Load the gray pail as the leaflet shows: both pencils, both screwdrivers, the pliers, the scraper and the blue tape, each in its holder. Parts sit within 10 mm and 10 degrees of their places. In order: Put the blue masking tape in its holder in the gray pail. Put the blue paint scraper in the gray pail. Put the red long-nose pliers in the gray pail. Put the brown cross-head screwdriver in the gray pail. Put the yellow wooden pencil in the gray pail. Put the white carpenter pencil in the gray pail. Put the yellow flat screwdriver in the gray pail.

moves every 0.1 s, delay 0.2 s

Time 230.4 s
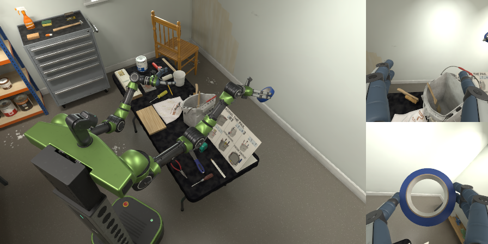C550 R623754521597522506518446418100t500441646i512558647m488558647e519778452 L475780587589502546546504411126t500575645i512426647m488426647e386820508

B494425554
B495426554
B495427552
B495428551
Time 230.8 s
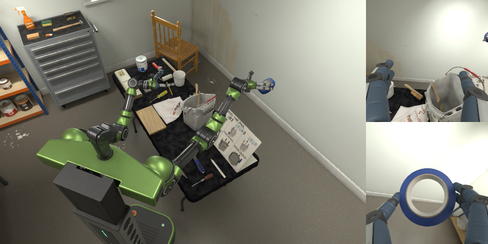C550 R627754540595522521530446422100t500441646i512558647m488558647e535778455 L471780582581502559559505420126t500575645i512426647m488426647e395820490

B494430550
B495433549
B495436546
B495439544
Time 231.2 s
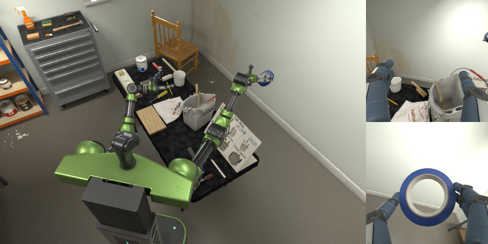C550 R629755558591523535541446427100t500441646i512558647m488558647e550778461 L468780577571502570570505429126t500575645i512426647m488426647e406820475

B495442542
B495445540
B496448537
B496451535
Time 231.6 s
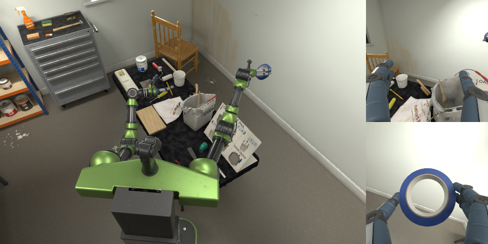C550 R628755573586522546550446433100t500441646i512558647m488558647e562778467 L466780572562502578578504438126t500575645i512426647m488426647e417820463

B496455532
B496460529
B496465526
B497469523
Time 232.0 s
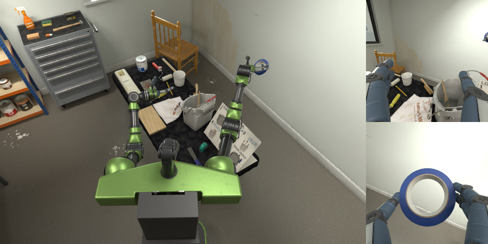C550 R627755584581523553556446438100t500441646i512558647m488558647e571778472 L466780568554502584584505446126t500575645i512426647m488426647e427820455

B497473520
B498477516
B498482512
B499487509
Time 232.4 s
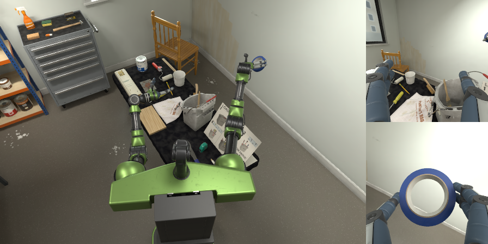C550 R625755591578523558560446441100t500441646i512558647m488558647e575778476 L465780566549502587587504451126t500575645i512426647m488426647e433820451

B499492506
hold
B499497503
B498493506
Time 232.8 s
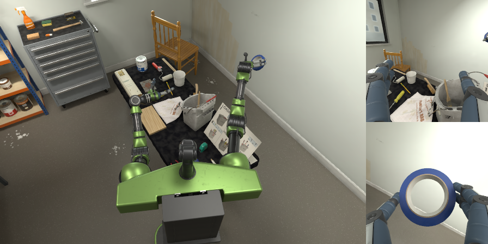C550 R624755594577523560561446442100t500441646i512558647m488558647e577778478 L465780565548502588588504452126t500575645i512426647m488426647e435820450

B497486512
B496480517
B494474522
B493469526
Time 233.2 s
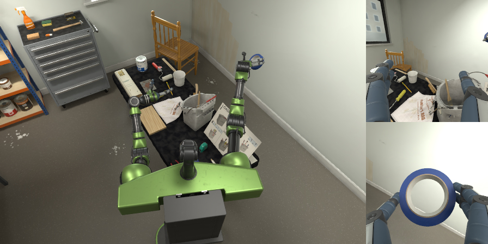C550 R621754596575522562562446444100t500441646i512558647m488558647e578778479 L463780563545501589589504455126t500575645i512426647m488426647e437820447

B492463530
B491458535
B490454539
B490449543
